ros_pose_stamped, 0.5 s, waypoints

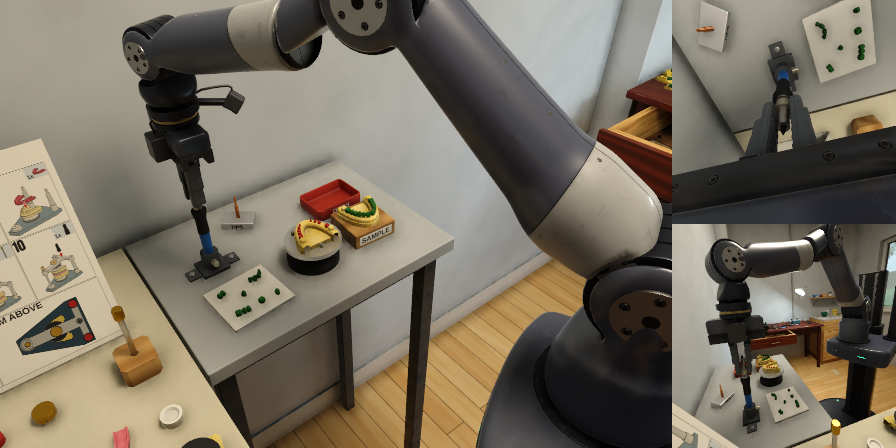R 669 -20 151, 0 0 -100, -90 43 0, 15. Base. Camera 127 452 599, 42 -68 -60, -87 -49 -5
pose: {position: {x: 0.6693, y: -0.0200, z: 0.1511}, orientation: {x: -0.536, y: 0.844, z: 0.001, w: 0.002}}
gripper: {position: 0.0153}
base: {forward: 0.0000, left: 0.0000, turn_left: 0.000}

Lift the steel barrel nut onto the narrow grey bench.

pose: {position: {x: 0.6668, y: -0.0264, z: 0.2139}, orientation: {x: -0.338, y: 0.941, z: 0.000, w: 0.002}}
gripper: {position: 0.0073}
